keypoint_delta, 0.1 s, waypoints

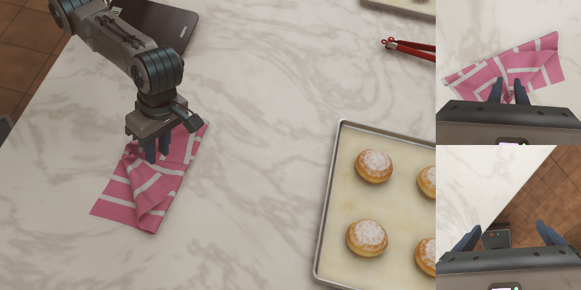R -450 806 354, 0 100 0, -86 0 -51, 110. L -22 926 736, 3 100 -5, -72 -1 -69, 22. Camera 990, 8 77 63, 99 -10 0

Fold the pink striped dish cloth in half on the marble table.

R500500500 L515505489502500499489500511
